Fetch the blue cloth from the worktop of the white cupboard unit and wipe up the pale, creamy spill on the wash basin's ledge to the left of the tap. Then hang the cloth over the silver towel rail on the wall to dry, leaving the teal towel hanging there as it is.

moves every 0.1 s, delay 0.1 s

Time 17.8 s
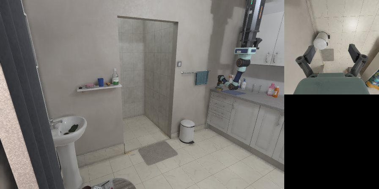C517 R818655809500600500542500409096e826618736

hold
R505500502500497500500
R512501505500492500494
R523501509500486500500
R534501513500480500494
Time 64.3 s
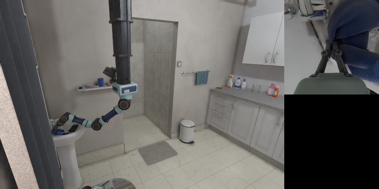C517 R273686558428569504569572496004e388666556

R500500499
hold
hold
hold
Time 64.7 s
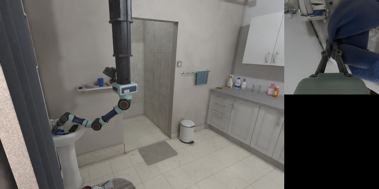C517 R273686558428569504569572496004e388666556

hold
hold
R505501496
R510501492
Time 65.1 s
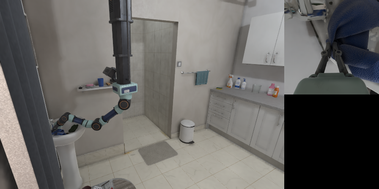C517 R273686558428569504569572496004e388666556

R514501490
R514502489
R513502489
R512502489
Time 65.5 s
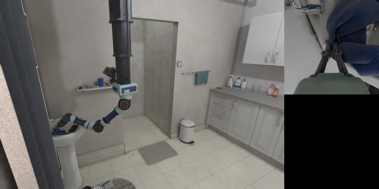C517 R278686553428569504569572496004e392670554

R507501490
R500501492
R492501494
R486501495
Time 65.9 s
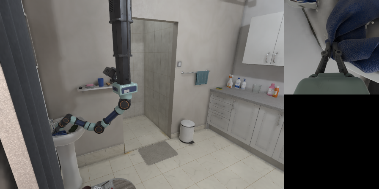C517 R280686550428569504569572496004e394672552

R483502497
R482502498
R482503499
R482504500
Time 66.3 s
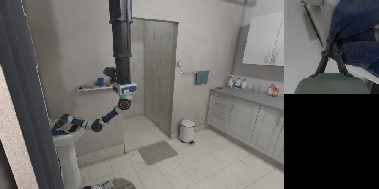C517 R273686549428569504569572496004e389667551

R482504502
R483505504
R484506507
R486507510
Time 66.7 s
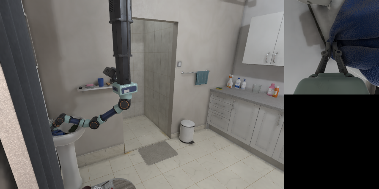C517 R266685551428569504569572496004e384660552

R488507513
R489508515
R491508516
R492508518
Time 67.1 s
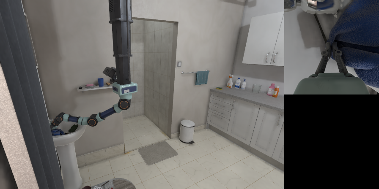C517 R261685556428569504569572496004e380654554

R495509519
R498509519
R502508518
R505507515
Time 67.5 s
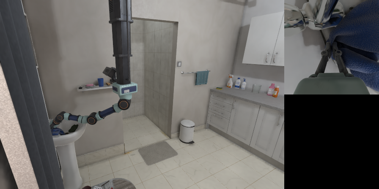C517 R260685563428569504569572496004e378651558

R510506513
R514504511
R516503509
R516502508
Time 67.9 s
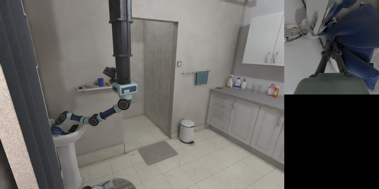C517 R264686568428569504569572496004e381656560

R515502508
R513502508
R508501506
hold
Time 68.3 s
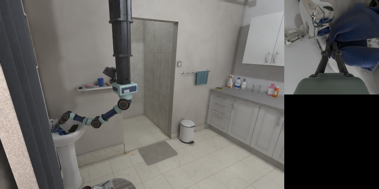C517 R270687570428569504569572496004e386663562

hold
R500501500
hold
hold
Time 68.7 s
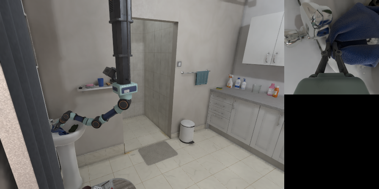C517 R271687571428569504569572496004e387664562

hold
hold
hold
hold
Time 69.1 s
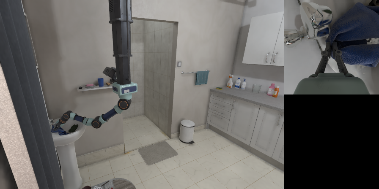C517 R271687571428569504569572496004e387664562

R501492499
R502483497
R503470494
R505461490500498500500
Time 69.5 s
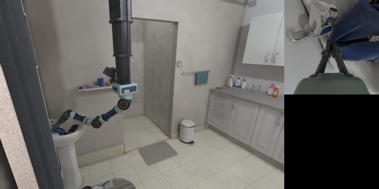C517 R271682570428569504569572496004e386664562

R512458486500495500500
R520459482500492500500
R527461479499489500500
R528463478499487500500
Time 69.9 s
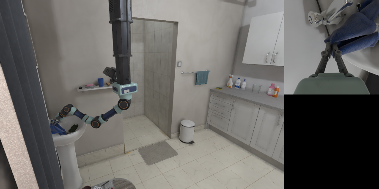C517 R278665563428569498569572502004e386663560

R530463479500487501500
R531464481500489502500
R533464483499491504500
R533465487498492506500
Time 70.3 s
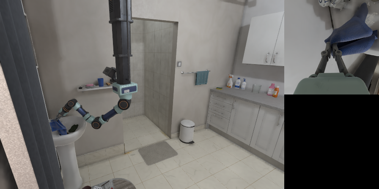C517 R291650555427567486566574513004e387664560

R535465491497494509500
R536465495497497510500
R537465497497499512500
R538465498497499513500
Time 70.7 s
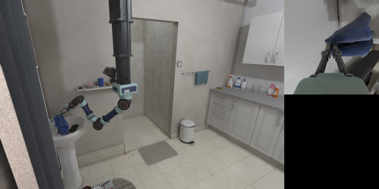C517 R306635551420556480554583514004e390668560

R538466498496499513500
R538465498496499513500
R536466499496500513500
R532470499497500512500
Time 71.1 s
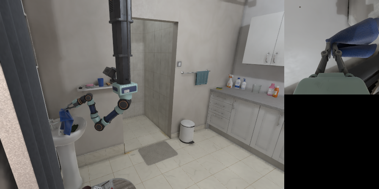C517 R322620550411539477538592510004e393671562

R525476499497500509500
R516484499498499506500
R508491500
R503497500
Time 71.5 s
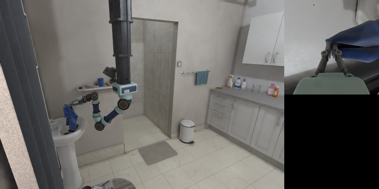C517 R331612550407528475527596507004e393671563

R500499500500500501500
hold
R500500500
hold
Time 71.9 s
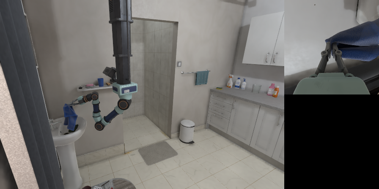C517 R332611550407528475527596507004e393671563

hold
hold
hold
hold
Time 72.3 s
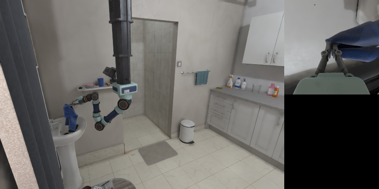C517 R332611550407528475527596507004e393671563

hold
B500499499
B499492495
B497480487
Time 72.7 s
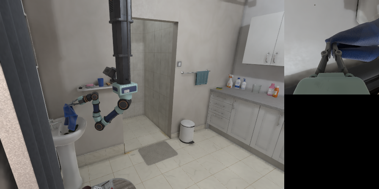C517 R332611550407528476527596507004e393671563

B495465478
B494453470
R502501501500500501500 B492444464
B491440461
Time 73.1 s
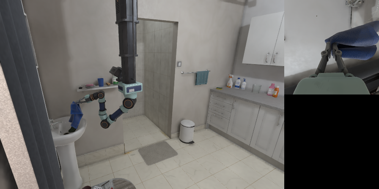C517 R346611567406528482527596505004e405671573

B491438460
B492443463
B493450467
B494460473
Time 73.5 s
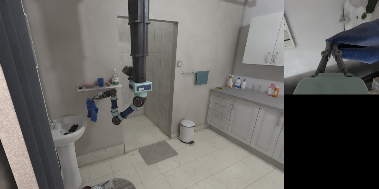C517 R370611591404527493527596502004e431672591

B496472481
B498487491
B500492495
B502485490
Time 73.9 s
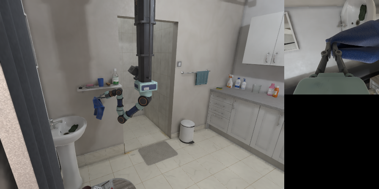C517 R381611600404527497527596501004e444672599

R501500501 B504470481
B505456472
B505445466
B505439462
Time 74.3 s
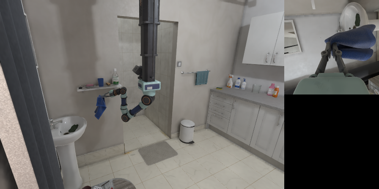C517 R394611614404527503527596499004e455672607

B506438461
B506440462
B505445466
R500500499499501500500 B504454471
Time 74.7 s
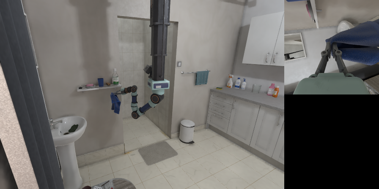C517 R423611639405527514527596496004e481672624

B503465478
B502480487
B502491494
B504491494
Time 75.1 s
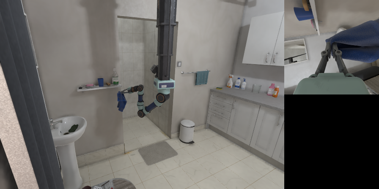C517 R438611649406527520527596494004e499672633

R498499500500500500500 B508480487
B512466478
R503501502 B516453470
B519444464
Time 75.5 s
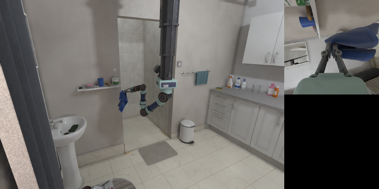C517 R449611659407527524527596493004e507671639

B520440462
B520439461
B519444464
B517451468
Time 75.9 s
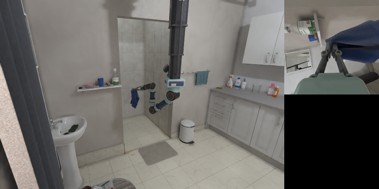C517 R480611683410528534526596490004e535671656

B513460474
B509472482
B505486491
B504493495
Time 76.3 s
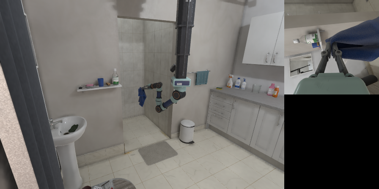C517 R501612695413528540525596489004e556672666

B508489492
B515477483
B522464474
B528454467
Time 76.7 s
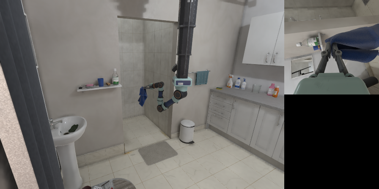C517 R509611702414527543524596488004e562671670

B532448463
B533446462
B532447463
B530451465
